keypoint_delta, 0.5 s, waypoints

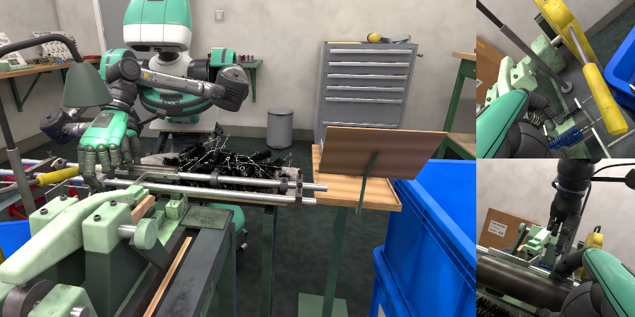R -267 326 708, 30 71 -64, -16 -62 -77, 42, tips 15 20 124, 24 73 125, 7 79 124, -10 41 61, -21 40 55. L -276 282 569, 0 100 0, 21 -1 98, 29, tips 15 -25 125, 24 -69 126, 6 -69 126, -10 -40 66, -22 -39 59. Base. Camera 1092, 0 39 92, 100 1 0

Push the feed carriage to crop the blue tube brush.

R517503493498492492503511514t501506499i500498499m500497500r500500500l500500500 L500501499499501496501501504t500500500i500500500m500500500r500500499l500500500 B500500500
